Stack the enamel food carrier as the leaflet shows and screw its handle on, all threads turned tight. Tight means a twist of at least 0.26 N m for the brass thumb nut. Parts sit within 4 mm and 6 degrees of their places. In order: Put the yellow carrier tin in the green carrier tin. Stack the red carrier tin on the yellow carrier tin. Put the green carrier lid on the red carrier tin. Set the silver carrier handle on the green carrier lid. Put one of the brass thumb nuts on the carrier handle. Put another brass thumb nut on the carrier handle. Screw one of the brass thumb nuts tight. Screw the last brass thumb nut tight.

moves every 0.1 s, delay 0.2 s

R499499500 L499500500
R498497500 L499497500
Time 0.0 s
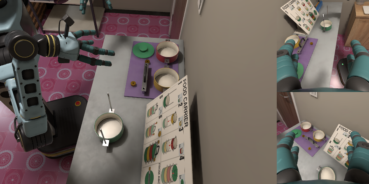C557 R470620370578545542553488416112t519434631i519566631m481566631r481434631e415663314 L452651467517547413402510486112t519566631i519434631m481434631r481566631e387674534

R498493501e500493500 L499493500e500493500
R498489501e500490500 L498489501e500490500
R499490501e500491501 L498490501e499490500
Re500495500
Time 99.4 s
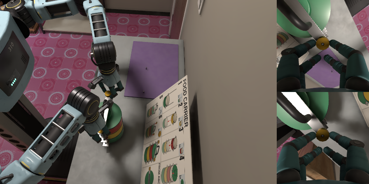C557 R463680322500600500582500442028t518477631i519522631m481510628r481490628e414637265 L472680370500600500418500557029t519522631i519477631m481487628r481511628e448625442

R510498499500431500500t500501500m500509502r500491502 L488499503500431500500i500501500m500493502r500508502
R510499501500430500500t500500501m500509503r500491503 L489499500500431500500m500494502r500507502e499492501
R509500503500430500500t500499500m500507502r500493502 L489499498500431500500e499491499
R507500504500442499500 L491499497500442500500e499492498
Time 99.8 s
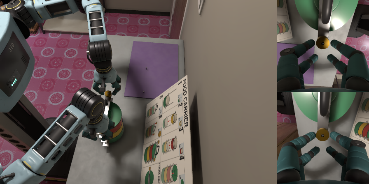C557 R467680322499600500597501526029t518477631i519523631m481519630r481481630e415637266 L468680370500600500403500474031t519523631i519477631m481479631r481521631e447624444

R504500503500463499500m500503501r500497501 L493500498500463500500
Lm500499500r500501500
hold
R499499501
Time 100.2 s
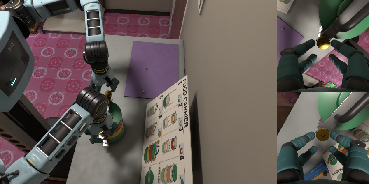C557 R468680322500600500578500562030t518477631i519523631m481522631r481478631e416636267 L466680370500600500422500437030t519523631i519477631m481478631r481522631e447621444

hold
Rt500504500i500495500m500495500r500505500 Lt500495500i500506500m500505500r500495500
R499499501500501500500
R499499501500502500500t500504500 L499500501499501500500t500495500m500505500
R498500501500504500500t500504499i500493498m500493498r500507498 L500500501499503500500t500495499i500509497m500507498r500493498
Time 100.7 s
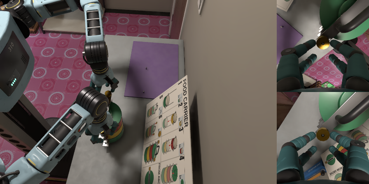C557 R468680322500600500578500563025t518480631i519520631m481520631r481480631e416636267 L466680370500600500423500437024t519520631i519480632m481480631r481520631e447621444

R497500501500508500500t500514494i500477490m500478490r500522490 L500500502500508500500t500486494i500523490m500520491r500480491
R495500499500525500500t500523489i500465481m500467481r500533481 L503500503500525500500t500480491i500532483m500528485r500471485
R492500498500545500500t500520491i500469483m500476486r500524486 L506500504500545499500t500483493i500527487m500518491r500482491
R490500498500559500500t500519492i500470485m500484491r500516491 L508500504500560500500t500487494i500523489m500508496r500492496
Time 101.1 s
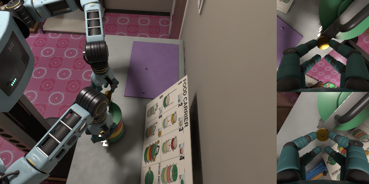C557 R468680322500600500584500555020t518482630i519518630m481505626r481495626e416637267 L467680370500600500417500445020t519518630i519482631m481494626r481506626e447622444

R489500500500566500500t500517493i500473487m500486493r500513493 L509500502500566500500t500489495i500520491m500505497r500495497
R488500502500568500500t500516494i500474488m500488494r500512494 L510500500500568500500t500490496i500519492m500504498r500497498
R489500503500569500500t501515495i500476490m500489495r500511495 L510500498500569500500r500496498
R489500506500569501500t501514495i500477490m500490495r500510495 L509500496499570500500t500487495i500522490m500508496r500492496e502505492
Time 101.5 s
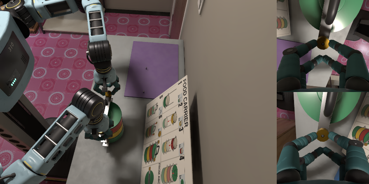C557 R465680322500600500599500488020t518482630i519518630m481505626r481494626e414637265 L470681371500600500401500511020t519518630i519482631m481494626r481506626e448624444

R491500507500565501500i500478491m500491496r500508496 L507500495499566500500t500486494i500524489m500509495r500491495e502504491
R493500506500547500500t500513496i500480492m500493497r500507497 L504500496500548500500t500485495m500510495r500490495e501501493
R496500504500526500500t500512496i500481493m500494497r500506497
Rt500511497i500482494r500505498 Li500525488m500510495r500490495
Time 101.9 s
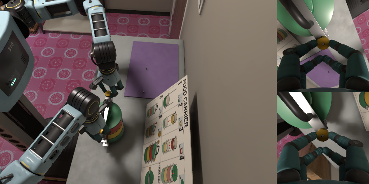C557 R462680323500600500567500426020t519482630i519518631m481506627r481494627e414637265 L473681369499600500433500574020t519518630i519482631m481494626r481506626e448626442

Rt500510497i500483494m500495498r500504498
Ri500484494m500496498 Lt500486495i500523489m500509496r500491496
Rt500509497i500485495m500498499r500502499 Lt500487495i500522490m500508496r500492496
R499500501500499500500t500505499i500492498m500499500r500501500 Lt500493498i500512496m500504498r500496498
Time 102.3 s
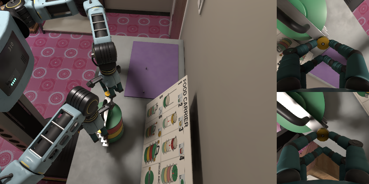C557 R461680323500600500560500420021t518481630i519518631m481506627r481493627e414637265 L473681369499600500440500580020t519518630i519482631m481494626r481506626e448626441

R500500501500497500500t501500500i500499500m500499500r500501500 L499499501500499500500t500499500i500501500m500500499r500500499
R501500499500484500500t500498500i500502500m500502500r500498500 L499499501500498500500t500502500i500498500m500498500r500502500
R504499497500464500500t500496500i500504500m500504500r500496500 L499500501500497500500t500504500i500497500m500497500r500503500
R506499496499446500500t500496500 L497500502500486500500
R508498496499436500500t500498500 L495499505500466499500
R509499498500432500500t500501500m500508502r500492502 L492498506500447499500t500499500i500499500m500492502r500508502
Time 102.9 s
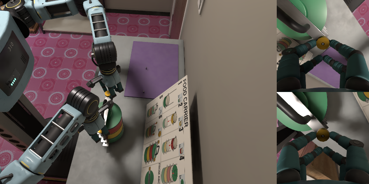C557 R463680322500600500582500443028t519478631i519522631m481510628r481490627e414637265 L473681369499600500436499577027t519522630i519479631m481491626r481509626e448626441

R510499499500431500500t500501501m500510503r500490503 L490498506500436500500t500500501i500499500m500490504r500510504
R510499501500431500500m500510503r500490503e506496505 L489499505499432500500i500499500m500489504r500511504
R510499503500431500500t500499500m500507502 L488500503499431500500e498493505
R507499504500442500500r500496501 L488500500500430500500m500495501r500505501
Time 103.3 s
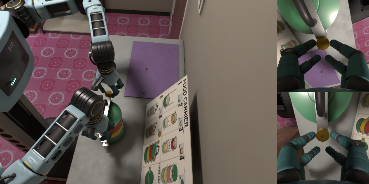C557 R466680322500600500600500507029t519478631i519523631m481517630r481483630e415637266 L471680370500600500405500532028t519522631i519478631m481484629r481516629e448624444

R504499503500463500500 L488499498500430500500m500497501r500503501
L491499497500442500500
Rm500501500r500499500 L494499498500463500500
R499500501 Lm500499500
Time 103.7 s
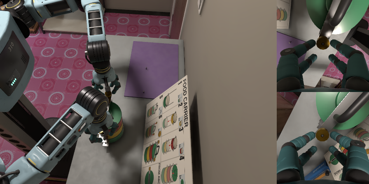C557 R468680323499600500579501561030t519477631i519523631m481522631r481478631e417636267 L467680370500600500410500456029t519523631i519477631m481478631r481522631e447622444

hold
Lt500501500
hold
R499499501500500499500t500505500i500495500m500495500r500505500 Lt500495500i500505500m500505500r500495500
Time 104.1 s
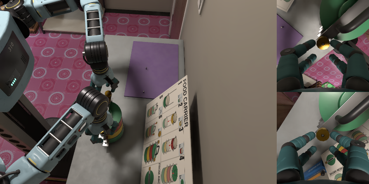C557 R468680323500600500578500563030t519477631i519523631m481523631r481477631e417636267 L467680370500600500423500436029t519523631i519477631m481477631r481523631e447622444

R499499500500501499500 L498500501500501500500
R498499500500502499500t500505500i500495500m500495500 L498500501500502500500i500505500r500495500
R498500500500504499500t500504498i500492497m500493497r500507497 L499500502500504500500t500496498i500507498m500506498r500494498
R498500500500508500500t500514494i500478490m500479491r500520491 L500500502500508500500t500488495i500520492m500518493r500482493
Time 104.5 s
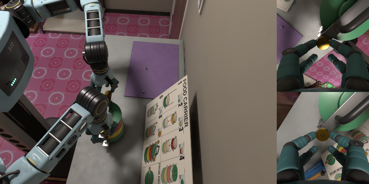C557 R468680322500600500578500562023t519480631i519520632m481518631r481481631e416636267 L466680370500600500422500437023t519519632i519480631m481481631r481518631e447622444

R495500499500525500500t500520490i500468482m500471484r500529484 L503500503500526500500t500482492i500528487m500525488r500475488
R492500498500544500500t500519492i500471485m500479488r500521489 L505500504500545500500t499484493i500525488m500518491r500482491
R490500498500559500500i500471486m500486493r500514493 L508500504500560500500t499484494i500524489m500510495r500490495
R489500499500566500500t500517493i500473487m500487493r500513494 L509500503500566500500t500486495i500521491m500507497r500493497
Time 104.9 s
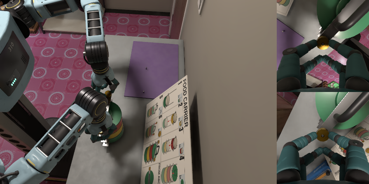C557 R467681322501600500594499535020t519482630i519518630m481505626r481494626e416637266 L468681370500600500406500465020t519518630i519482631m481494626r481505626e447623444

R488500501500568500500t500517494i500474488m500488495r500512495 L510500501500568500500t500487496i500520492m500505498r500494498
R488500503500568500500t500516495i500475489m500489495r500511495 L509500499500569500500t500488496i500519493m500504498r500496498e501503495
R489500506500568500500t500515495i500476490m500490495r500510495 L509500496500569500500t500489497i500517494m500503499r500497499
R491500507500565500500t500514495i500478491m500492496r500508496 L507500495500566500500t500490497i500516494m500502499r500498499
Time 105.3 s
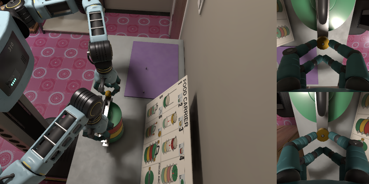C557 R464681322501600499595499470020t518482630i519518630m481505627r481494627e414637265 L471681370500600500405500531020t519518630i519482631m481494627r481506627e448625444

R493500506500547500500t500512496i500481492m500495497r500505497 L505500496500548500500t500492498i500514495m500501500r500499500
R496500504500527500500t500510497i500483494m500497499r500503499 Lt500493498i500512496m500499501r500501501
Rt500509497i500484494m500498499r500502499 Lt500494498i500511496m500498501r500502501
R499500501i500485495r500501500 Lt500494499i500509497m500497501r500503501
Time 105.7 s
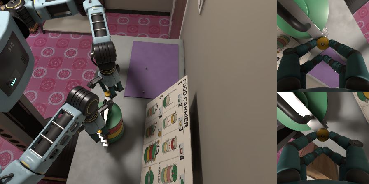C557 R461681323500600499561499421020t518482630i519518631m481506627r481494627e414637265 L473681369500600500439500580021t519518631i519481631m481492628r481507628e448626441

Rt500508497i500486495m500499499 Lt500495499i500508498m500496501r500504501
Rt500508498r500501500 Lr500504501
R499500500500498500500t500504499i500493498m500499500r500501500 L499500501500499500500t500498499i500504499m500499500r500501500
R499500500500497500500t500501500i500499500m500499500r500501500 L499500501500497500500t500500499i500501500m500502500r500498500
R501499499500484500500t500498500i500502500m500502500r500498500 L497500502500485500500t500502500i500498500m500500499r500500499
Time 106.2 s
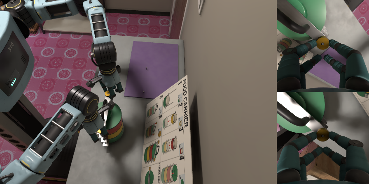C557 R461681323500600499560499420021t518481630i519518631m481507627r481493627e414637265 L473681369500600500440500580022t519518631i519481631m481489629r481511629e448626441

R504499497500465500500t500496500i500504500m500504500r500496500 L494499505500465500500t500504500i500496500m500497500r500502500
R506499496500447500500r500496500 L492499506500447500500t500504500i500496500m500496500r500504500
R508499496500436500500e502496501 L490498506500436500500m500495501r500505501
R509499497500432500500t500501500m500508502r500492502 L489499505500432500500t500501500i500500499m500493502r500508502e498493506
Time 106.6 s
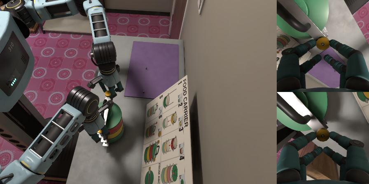C557 R462681323500600500577500436027t518478631i519521631m481509627r481491628e414638265 L472681369500600500424500565028t519522631i519478631m481488628r481511628e448625443

R510499499500431500500t500501500m500510502r500491502 L488499503500431500500i500501500m500493502r500508502
R510498501500431499500t500500501m500510503r500491503 L488499500500430500500m500493502r500507502
R509499503500431499500t500499500r500493502 L489500498500430500500r500505501
R507499504500442499500m500504501 L491500497500442500500
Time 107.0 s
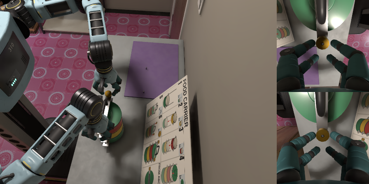C557 R466680322500600500600500507029t518478631i519523631m481517629r481483629e415636266 L469680371500600500400500494030t519523631i519477631m481481630r481519630e447623444

R504500503499463500500 L494499498500463500500
L496499500m500499500
hold
R499499501
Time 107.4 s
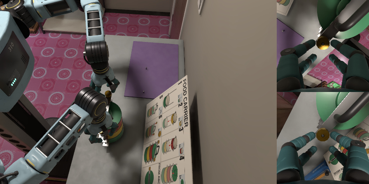C557 R468680322500600500579500562030t518477631i519523631m481522631r481478631e416637267 L467680370500600500421500439030t519523631i519477631m481478631r481522631e447622444

Rr500499500
Rt500504500i500495500m500496500r500504500 Lt500495500i500506500m500504500r500495500
hold
R499499501501501500500t500504500i500495500r500504500 L500500500500502499500t500495500m500504500
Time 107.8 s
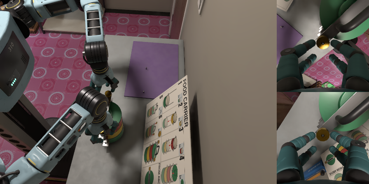C557 R468680322500600500577500563028t518478631i519522631m481522631r481478631e416636267 L466680370500600500422500437028t519522631i519478631m481478631r481522631e447622444

R498499501501503500500t500504499i500493498m500494498r500506498 L500500500500503499500t500496499i500508497m500507498r500493498
R498500500501508500500t500514494i500477490m500479491r500522491 L500500501500508500500t500486494i500524489m500521491r500479491
R495500499500525500500t500524488i500464479m500467481r500533480 L503500502500525500500t500478489i500534480m500531482r500469482
R492500498500545500500m500472484r500528483 L506500503500545500500t500481491i500530484m500521488r500479488
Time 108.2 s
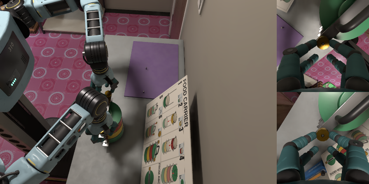C557 R468680323500600501579499561021t518481630i519518631m481513628r481488629e416637267 L467681370500600500420500440021t519519631i519482631m481488629r481512629e447622444

R490499498500560500500t501522491i500467482m500482490r500518490 L508500503500560500500t500482493i500529487m500513494r500487494
R488499499500566500500t501520492i500469484m500484492r500516492 L509500502500566500500t500484494i500527488m500511495r500489495e501505499
R488499501500568500500t500519493i500470486m500486493r500514493 L509500500500568500500t500485495i500526489m500510496r500490496e501504497
R488500504500569500500t500518493i500472487m500487494r500513493 L509500498500569500500t500486495i500524490m500509496r500492496
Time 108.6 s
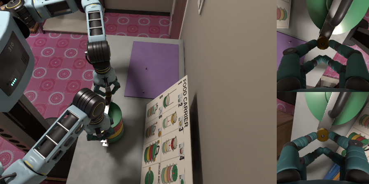C557 R465681322501600500600499499020t519482630i519518630m481506626r481495626e414637265 L470681371500600500400500502020t519518630i519482631m481494626r481505626e447624444

R489500506500570500500t500516494i500475488m500490495r500510494 L508500496500570500500t500487496i500522491m500507497r500493497
R490500507500566500500t500514495i500477490m500492496r500508496 L507500494500566500500t500489497i500520492m500505498r500495498
R493500506500548500500t500512496i500480492m500494497r500505497 L504500495500548500500t500490497i500518493m500503499r500497499
Rt500511497i500481493m500496498r500504498 Lt500491497i500516494m500502499r500498499
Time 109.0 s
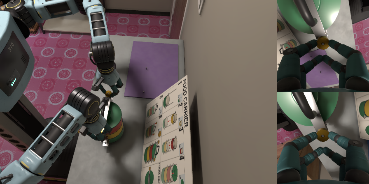C557 R462681323501600500577499436020t518482630i519518631m481506626r481495626e414637265 L472681370500600500423500564020t519518630i519482631m481494627r481506627e448625442

Rt501510497i500482494m500497499r500504499 Lt500492498i500514495m500500501r500500499
Ri500483494m500498499r500503499 L499500500i500513496m500499500r500501500
Rt500509497i500484494 L499500501500501500500t500493498i500512496m500499500r500501500
Ri500485494m500499499r500501499 Li500511496m500498500r500502501
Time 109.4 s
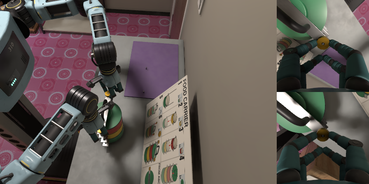C557 R461681323501600499560499420021t519482630i519519631m481507627r481494627e414637265 L473681369500600500440500580021t519519631i519482631m481492628r481507627e448626441

Rt500508498i500486495m500499500 Lt500493498i500511497
Rt500507498m500500501r500500499 Li500512496m500500501r500501500
R499500501500499500500t500504499i500493498m500500501r500501500 L498500501500499500500t500496499i500506498m500501500r500499500
R499500500500497500500t500501500i500499500m500500499 L498500501500497500500t500501500i500501500m500501500
R501499499500485500500t500498500i500502500m500502499r500498500 L497500502500485500500t500502500i500498500m500498500r500502500
R503499497500465500500t500496500i500504500m500504500r500496501 L495499504500465500500t500504500i500496500m500495500r500504500
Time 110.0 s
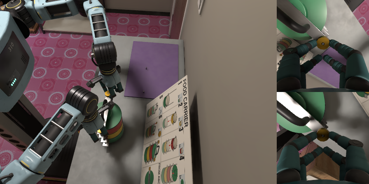C557 R461681323501600500561499421022t518481631i519519631m481508628r481493627e414637265 L473681369500600500439500579022t519519631i519481631m481491628r481508628e448626441

R506499496500447500500t500496500r500496500 L492499506500447499500t500504500r500505500
R508499496500436500500t500498500 L490498506500436499500t500502500m500495500r500505500e498493507
R509499497500432500500m500507502r500492502e504497503 L489499505500432500500m500493502r500508502e498492506
R510499499500431500500m500509503r500490503 L488499503499431500500m500492502r500509502
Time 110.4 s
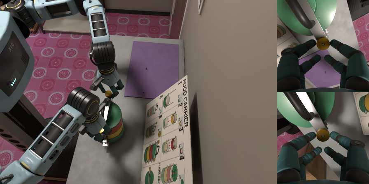C557 R463680322501600500591500459030t518477631i519523631m481511628r481489627e414638265 L471681370500600500409500541030t519524631i519477631m481487628r481512628e448625443

R510499501500430500500m500509503r500490503 L488499500500430500500m500493502r500508502
R510499503500430499500m500507502 L489500498500430500500r500505502
R508499504500442499500r500496501 L491500497500442500500m500497501
R504499503500463499500 L494500498500463500500r500502501
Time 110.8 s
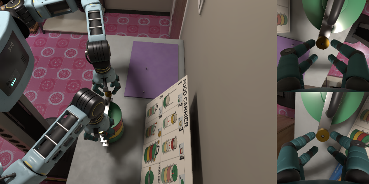C557 R467680322500600501590499544030t518477631i519523631m481521631r481479630e415637266 L467681370500600500410500456030t519523631i519477631m481479630r481522630e447623444

hold
Rm500501500
hold
Rr500499500
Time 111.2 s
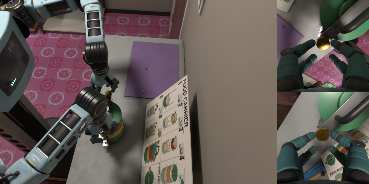C557 R468680323501600501577499563030t518477631i519523631m481522631r481478631e416637267 L467681370500600500423501437030t519523631i519477631m481478631r481523631e447622443

Rt500504500i500494500m500495500r500504500 Lt500495500i500506500m500504500r500495500
R499500501499502501500 L499499501499501500500
R499500500499504501500t500504500r500504500 L498499502499502500500t500495500m500504500r500495500
R499501500499505501500t500504499i500491497m500492498r500507498 L499499502499503500500t500495499i500509497m500508498r500492498
R498501500499509500500t500515494i500476489m500478490r500522490 L500500502500508500500t500486494i500524489m500522491r500479490
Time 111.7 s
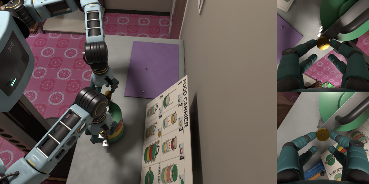C557 R468680323500600501578500563024t518480631i519520632m481519631r481481631e416637267 L467680369500600500422500437024t519520631i519480632m481481631r481519631e447622444

R495501499499525500500t500523488i500464479m500467480r500533481 L502500503500525500500t500479490i500534481m500530484r500470483
R492500498500544500500t500521490i500468482m500477486r500524486 L505500504500545500500t499483492i500528486m500519490r500481490
R490500498500559500500t500517493i500472486m500487493r500513493 L508500504500560500500t499486494i500524489m500508495r500492496
R489500499500565500500t500516494i500474487m500489494r500511494 L509500502500566500500t500488496i500521491m500506497r500494498e501504498
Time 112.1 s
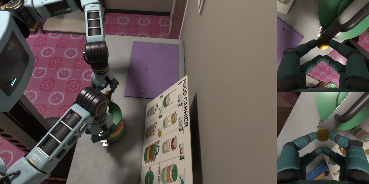C557 R467681322500600500587500549019t518482630i519518631m481505626r481494626e416637267 L467681370500600500413500450019t519518630i519482631m481495626r481505626e447623444

R488500501500567500500t500515494i500475488m500490495r500511495 L509500500500568500500t500489496i500520492m500505498r500495498
R489500503500568500500r500510495e496498496 L509500499500569500500i500519492m500504498r500495498
R489500505500568500500i500476489m500491495 L508500496500570500500t500490496r500496498
R490500506500565500500t501514495r500509495 L507500495500566500500i500518492m500503498r500497498
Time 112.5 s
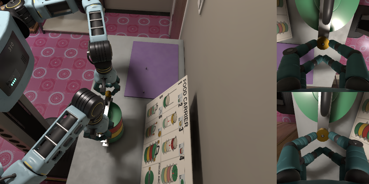C557 R464681322500600500598500478020t518482630i519518631m481505626r481494626e414638265 L470681370500600500402500521020t519518630i519482631m481494627r481506626e448625444

R493500505500547500500i500477490 L505500496500548500500t500491497i500518493
Rr500509496 Lt500490497m500504498r500496498
R498500502m500491496 Lt500487496i500521491m500507497r500493497
Lt500487495i500522490m500508496
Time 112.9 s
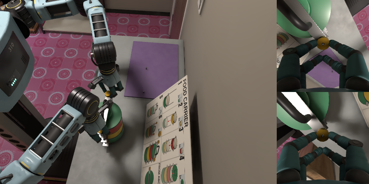C557 R462681323500600500564500423020t519482630i519518631m481505626r481494626e414637264 L473681369499600500436499577020t519519630i519482631m481493626r481506626e448626441

hold
Rt500513495i500478490m500492496r500508496 Li500521491m500507497
Rt500507498i500489496m500496498r500504498 Lt500494498i500511496m500503498r500497498
R499500501500499500500t500501500i500500501m500500499r500500499 L499499501500498500500t500500501i500500501m500499500r500500499
R499500501500498500500t500498500i500502500m500502500r500498500 L497499503500485500500t500502500i500498500m500498500r500502500
R499500500500497500500t500496500i500503500m500503500r500497500 L494499505500464500500t500504500i500496500m500497501r500504501
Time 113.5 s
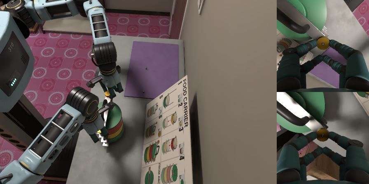C557 R461681323500600500561500421022t519481630i519519631m481506627r481493627e414637265 L473681369499600500440500580022t519519630i519481631m481493626r481506626e448626441

R501500499500486500500t500497500 L492499506500446499500m500497500
R503499497499466500500m500502500 L490498506500436499500t500501500m500498500r500502500e498492507
R506498496499447500500t500501500i500501500m500509502r500492502 L489498505500432500500m500493502r500507502e498491506
R508498496500436500500t500500501i500501500m500511503r500490503 L488499503499431500500m500491503r500510503
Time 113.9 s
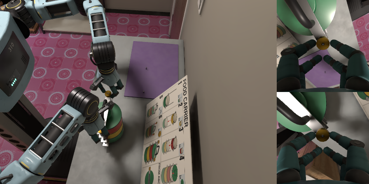C557 R462681323500600500572500431028t519478630i519521631m481509627r481491627e414637265 L471681370500600500409500541029t519523630i519478631m481490627r481510627e448625443

R509499497500433500500i500501500m500510503r500490503 L488500500499430500500m500490503r500510503
R510499499500431500500 L489500498500430500500t500501500m500492502r500508502
R510499501500431500500i500501500m500504502r500496502 L491500497500442500500t500501501m500495502r500505502
R510499504500431500500m500503501r500497501 L494499498500463500500m500497501
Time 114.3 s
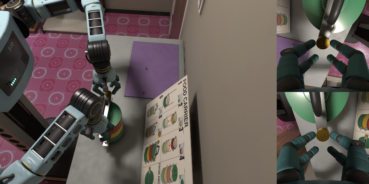C557 R465681322500600500600500497029t519478631i519522631m481519630r481481630e415637265 L468680370500600500406500465029t519522630i519477631m481480630r481519630e447623444

R507499505500443500500t500499500 Lr500502501
R504499504500463499500 L498499501
Rm500501500r500499500
hold
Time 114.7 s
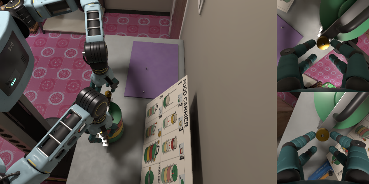C557 R468681322499600500581500559030t519477631i519523631m481522631r481478631e417637267 L466680370500600500422500437030t519523631i519477631m481478631r481522631e447622444

hold
hold
R499500500500502500500t500505500i500495500m500496500r500504500 L499500501500501500500t500494500i500505500m500504500r500495500
R499500500500504500500 L499500501500502501500
R498500500500505500500t500505500i500495500 L499500501500504501500m500504500
